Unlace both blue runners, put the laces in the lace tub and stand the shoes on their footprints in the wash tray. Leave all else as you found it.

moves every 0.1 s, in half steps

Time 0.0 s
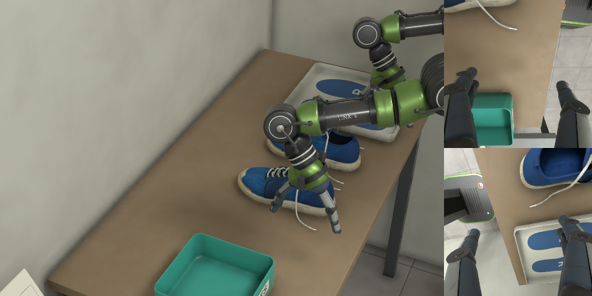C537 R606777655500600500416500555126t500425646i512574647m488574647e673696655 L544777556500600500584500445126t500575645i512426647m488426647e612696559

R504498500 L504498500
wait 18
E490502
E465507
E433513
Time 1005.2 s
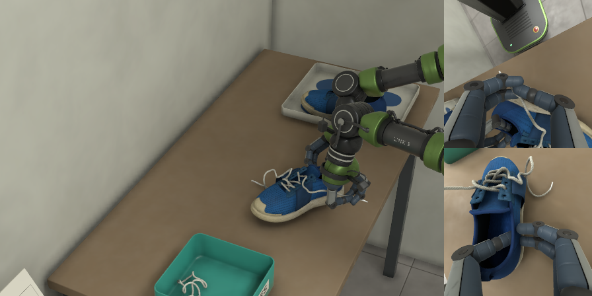C537 R556794615442575468453501588001t500489628i512507630m488508631e651708628 L575788578533593516419537455000t500501627i512499629m488498630e629711517

hold
L512512501503504501500
hold
hold
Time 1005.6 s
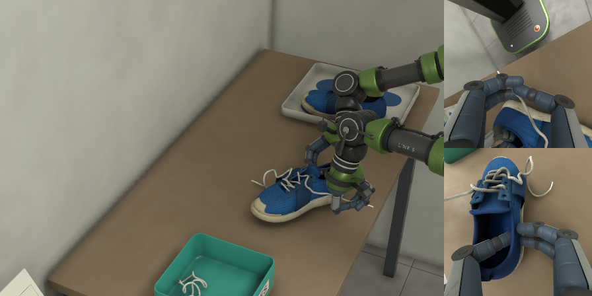C537 R556794615442575468453501588001t500489628i512507630m488508631e651708628 L577791578533593517418537458000t500501627i512499629m488498630e630710516

hold
L500500500t500490492i500508495m500510493
Lt500503498i500495499m500497498
Lt500515501i500486500m500483500
Lt500520502i500481501m500478501
Lt500518503m500480501
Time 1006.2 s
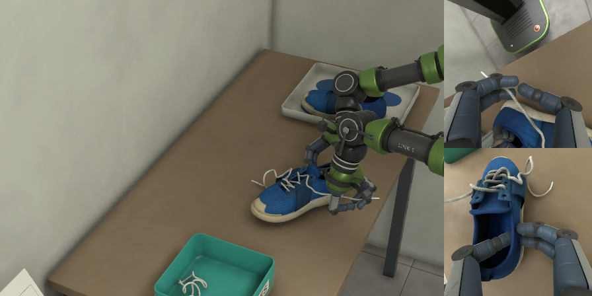C537 R556794615442575468453501588001t500489628i512507630m488508631e651708628 L577791578533593517417537458008t500512628i512489629m488486630e630710516

Lt500514502i500486502
Lm500495500
hold
hold
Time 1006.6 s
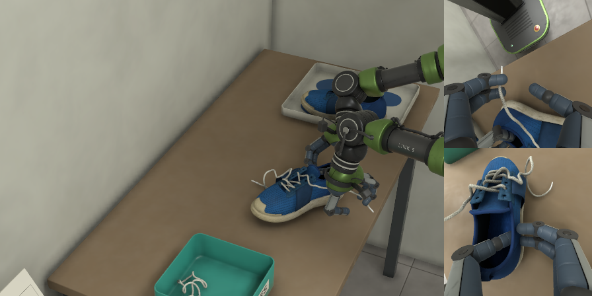C537 R556794615442575468453501588001t500489628i512507630m488508631e651708628 L577791578533593517417537458032t500525630i512477631m488475630e630710516

hold
L501498502
L502498504
L502488505
L504474505
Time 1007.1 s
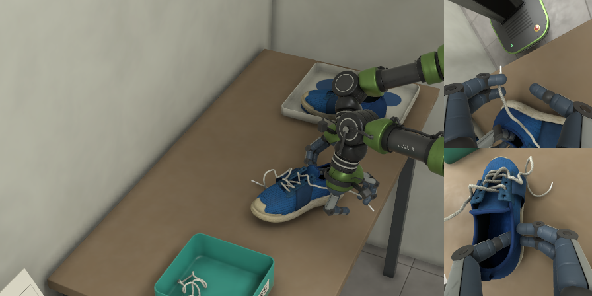C537 R556794615442575468453501588001t500489628i512507630m488508631e651708628 L577791578533593517417537458034t500526630i512475631m488475631e630710516

L496456511
L478442519
L455436531501500497500
L431436546
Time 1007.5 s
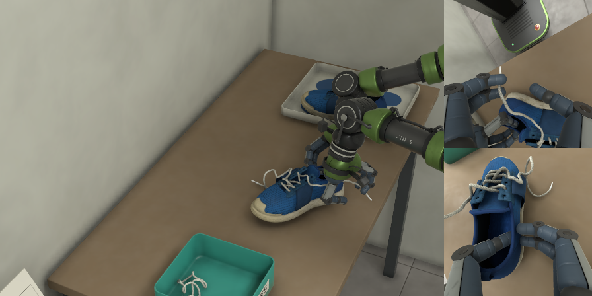C537 R556794615442575468453501588001t500489628i512507630m488508631e651708628 L574783580533593517417538458034t500526630i512475631m488475631e629711517

L415442560503500497500
L404454570503500497500
L399468574
L394478576501500497500
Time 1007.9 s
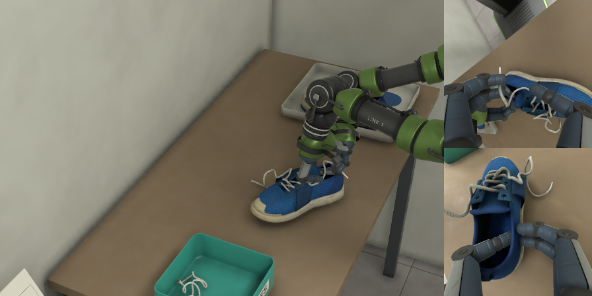C537 R556794615442575468453501588001t500489628i512507630m488508631e651708628 L559775590536592518418540458034t500526630i512475631m488475631e617711529

L392486577501500497500
L392490577501500497500
L411492564501500497500
L444492541
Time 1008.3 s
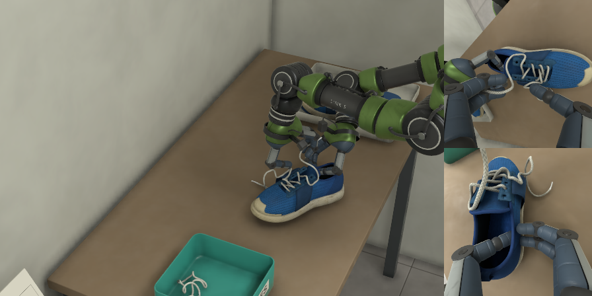C537 R556794615442575468453501588001t500489628i512507630m488508631e651708628 L542773602538591519419542459034t500526630i512475631m488475631e600706543

hold
hold
L501498502
hold
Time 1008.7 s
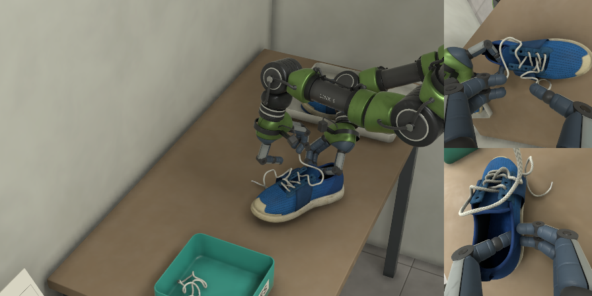C537 R556794615442575468453501588001t500489628i512507630m488508631e652708628 L539773605538591519419542459034t500526630i512475631m488475631e597704546

hold
hold
hold
hold
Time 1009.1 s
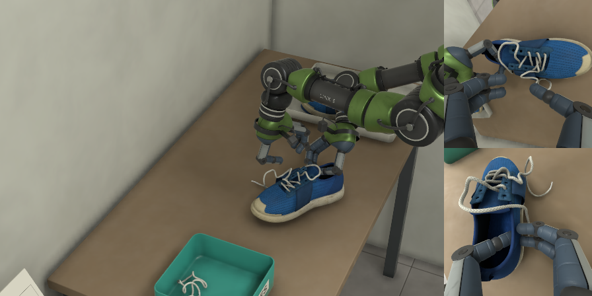C537 R556794615442575468453501588001t500489628i512507630m488508631e652708628 L539773605538591519419542459034t500526630i512475631m488475631e597704546

hold
hold
hold
hold
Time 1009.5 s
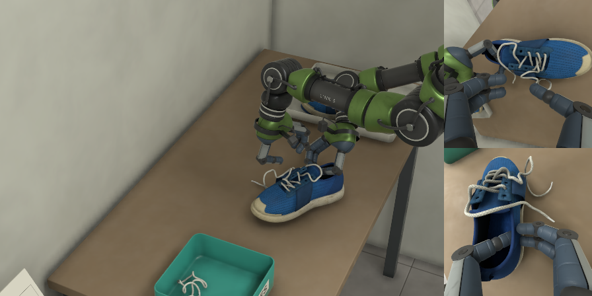C537 R556794615442575468453501588001t500489628i512507630m488508631e652708628 L539773605538591519419542459034t500526630i512475631m488475631e597704546

hold
hold
hold
hold
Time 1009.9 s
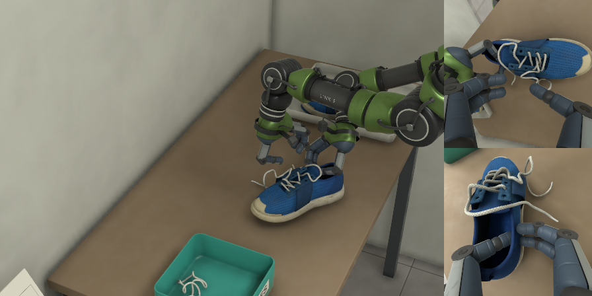C537 R556794615442575468453501588001t500489628i512507630m488508631e652708628 L539773605538591519419542459034t500526630i512475631m488475631e597704546

hold
hold
hold
L503510497511496510500t500495500i500504500m500504500
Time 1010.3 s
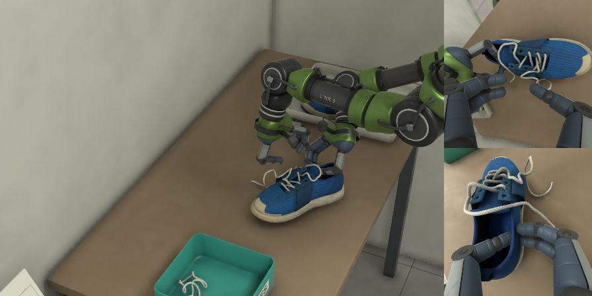C537 R556794615442575468453501588001t500489628i512507630m488508631e652708628 L539773605538591519419542459034t500526630i512475631m488475631e597704546

L507520490521490523500t500491500i500508500m500508500
L509530487529486531500t500495498i500504499m500504499
L510532484533484535500t500497500i500503500m500503500
L511532486533484535500t500496500i500505500m500505500
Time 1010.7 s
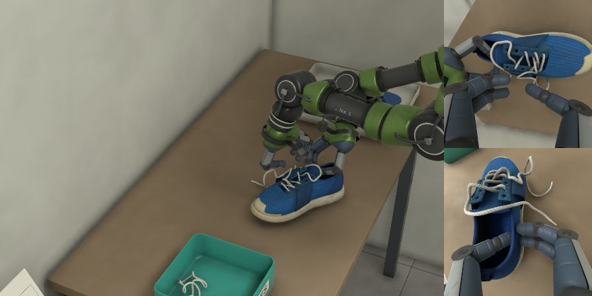C537 R556794615442575468453501588001t500489628i512507630m488508631e652708628 L539777604524592533416536459022t500520629i512481630m488480630e606708537

L511532486533484535500
L511532491527486530500t500496500i500505500m500505500
L515532495521490523500t500495497i500504498m500504498
L516528502513494514500t500489493i500508496m500508496
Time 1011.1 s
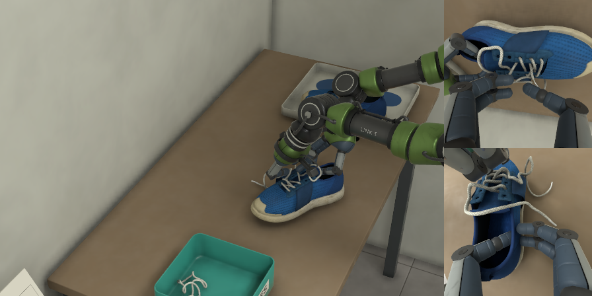C537 R556794615442575468453501588001t500489628i512507630m488508631e651708628 L541782602505588548414528457012t500515629i512486630m488485630e617711528

L519524507t500500501i500500501m500501500
L518518510i500499502
L515514513t500506504
L509510509
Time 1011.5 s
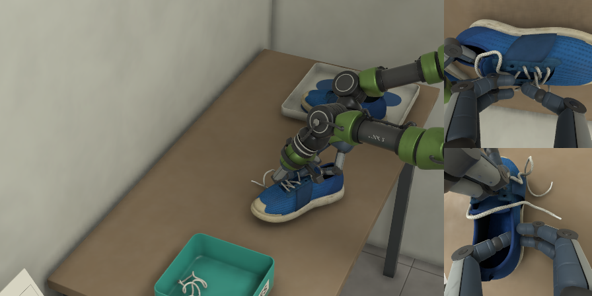C537 R556794615442575468453501588001t500489628i512507630m488508631e651708628 L543786604502586550414527457010t500514629i512487631m488487630e619711527

L502506505i500499500
L498504501
L495502498
L493504494
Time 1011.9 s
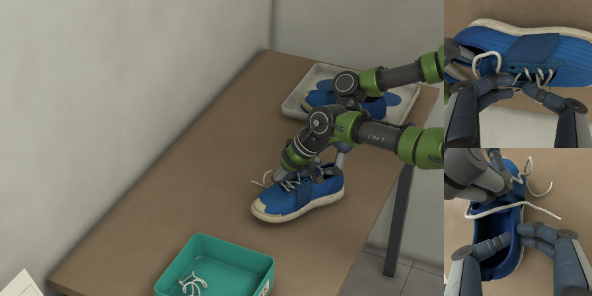C537 R556794615442575468453501588001t500489628i512507630m488508631e651708628 L543787604502586550414527457011t500515629i512486631m488487630e618711527

L490504493
L490504493
L490502493
hold
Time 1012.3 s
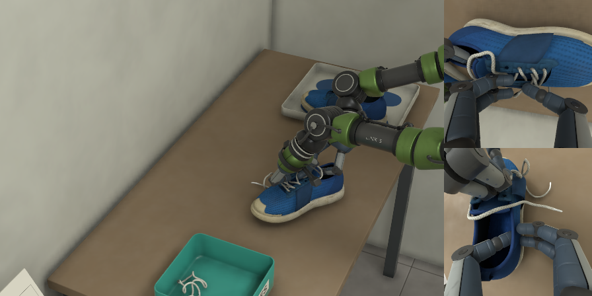C537 R556794615442575468453501588001t500489628i512507630m488508631e651708628 L541787603502586550414527457012t500515629i512486631m488487630e618711528

hold
hold
hold
hold
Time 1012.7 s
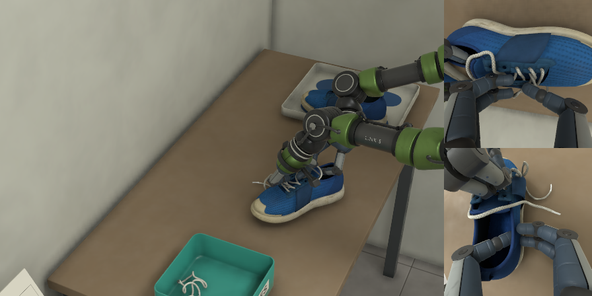C537 R556794615442575468453501588001t500489628i512507630m488508631e651708628 L541787603502586550414527457012t500515629i512486631m488487630e618711528

Lt500501501
hold
L500498500i500501499
L497500499
L495500498
L494500496
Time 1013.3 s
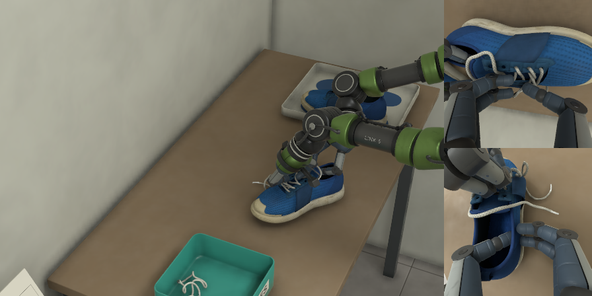C537 R556794615442575468453501588001t500489628i512507630m488508631e651708628 L540787603502586550414527457012t500515630i512486630m488487630e617711528

L492498497
L491496495
L491496495
L491496495t500501500
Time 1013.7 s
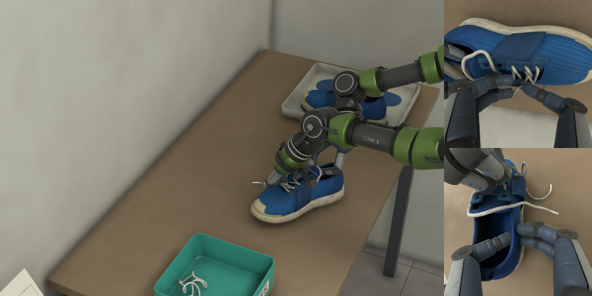C537 R556794615442575468453501588001t500489628i512507630m488508631e651708628 L539787602502586550414527457012t500515630i512485631m488487630e617711528

L492496497i500502499
L492496497i500503499
L492494497t500499500
L489494496
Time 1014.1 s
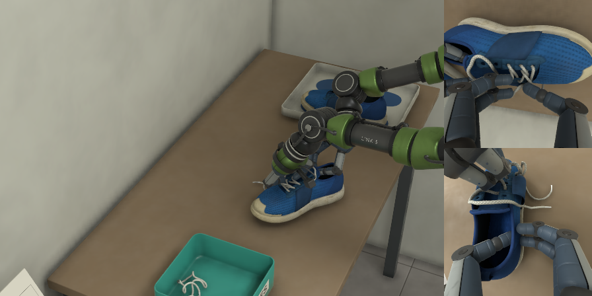C537 R556794615442575468453501588001t500489628i512507630m488508631e651708628 L538787601502586550414527457014t500516630i512484632m488487630e617711528

L489492496i500505498
L488490497
L488488497501500502500i500507497
L488486497i500507496
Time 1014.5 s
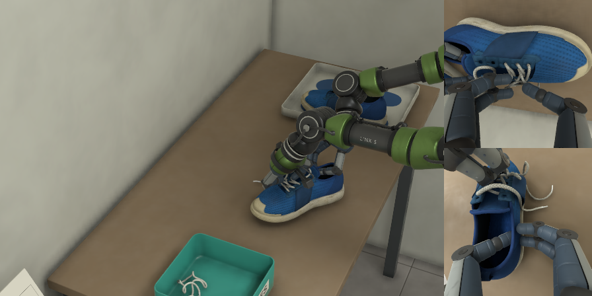C537 R556794615442575468453501588001t500489628i512507630m488508631e651708628 L537786600502586550414527457013t500515630i512483632m488487630e616711529

L488486499i500507496
L497494497i500499500
hold
hold
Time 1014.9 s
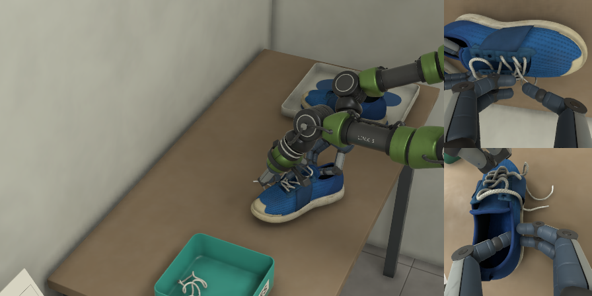C537 R556794615442575468453501588001t500489628i512507630m488508631e651708628 L535784600502586551414527457011t500515630i512487630m488487630e616711529

Li500498501
hold
hold
L498484501499500498500t500504500i500496501m500496501
L494470501496502495500t500512499i500489500m500488500
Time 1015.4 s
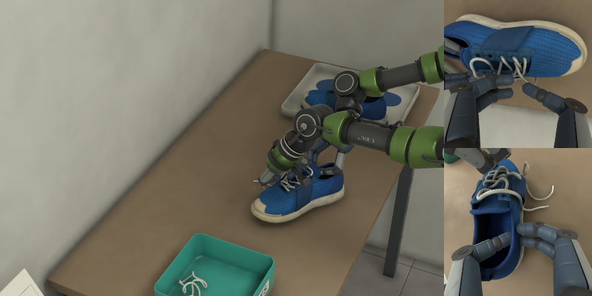C537 R556794615442575468453501588001t500489628i512507630m488508631e651708628 L535784600502586550414527457014t500516630i512485631m488485630e616711529

L494462505489506490500t500511500
L500464511482508484500m500492500
L507470516476512476500i500496500
L514474520474512472500
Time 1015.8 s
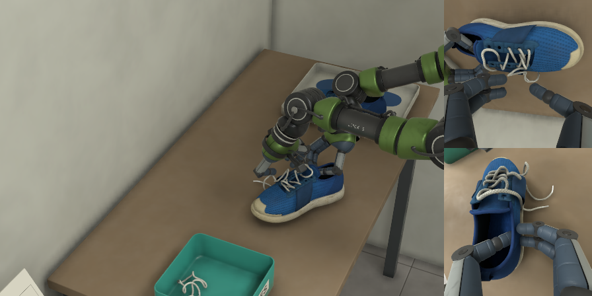C537 R556794615442575468453501588001t500489628i512507630m488508631e651708628 L535778601512590542415531458033t500526630i512476631m488476630e612710532

L516474521471514469500
L517474519471514469500
L517476519471516469500
L517476519472514471500
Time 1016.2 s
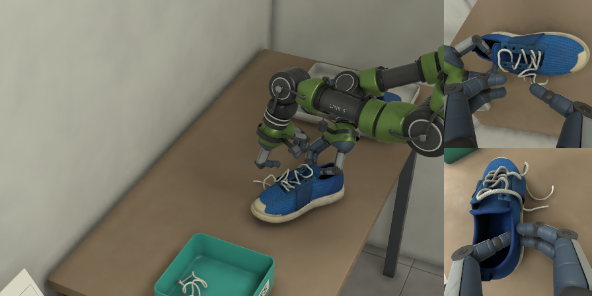C537 R556794615442575468453501588001t500489628i512507630m488508631e652708628 L538775604530592526417539459034t500526630i512475631m488476631e602707541

L513482514479510479500
hold
hold
hold
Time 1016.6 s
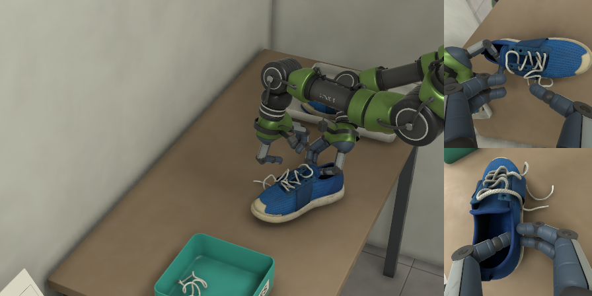C537 R556794615442575468453501588001t500489628i512507630m488508631e652708628 L539773605538591518419542459034t500526630i512475631m488476631e597704546

hold
hold
L507514497508500512500t500491500i500508500m500508500
L513528494514498522500t500496499i500501500m500501500
L520538491519498529500t500492496i500506498m500506498
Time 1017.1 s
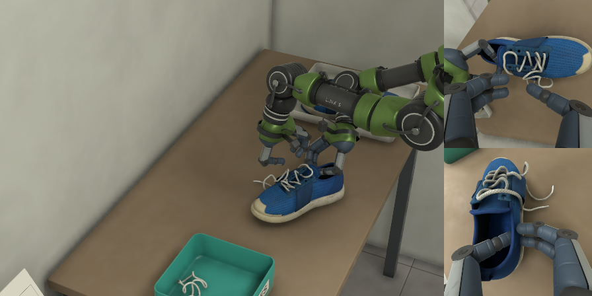C537 R556794615442575468453501588001t500489628i512507630m488508631e652708628 L539775605533592521417539460025t500521630i512479631m488479631e600706544

L520540491520496530500t500495500i500505500m500505500
L518540496517498523500t500496501i500505500m500505500
L514540502512498517500i500504501m500504501
L512538508t500497500i500505500m500504500
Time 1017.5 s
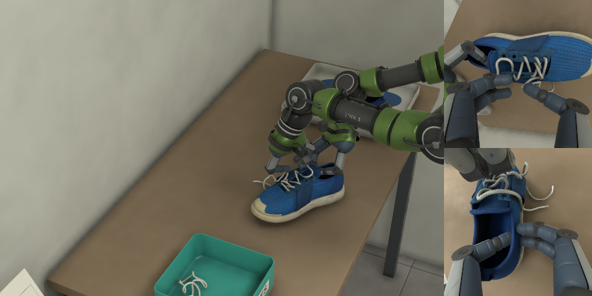C537 R556794615442575468453501588001t500489628i512507630m488508631e651708628 L542782604520593530413531462016t500516629i512484630m488484630e608709537

L511538510t500495497i500504498m500504498
L508526507t500488493i500508496m500508496
L504514505t500498499i500502499m500502499
L503504501501500502500t500496498i500504499m500503499
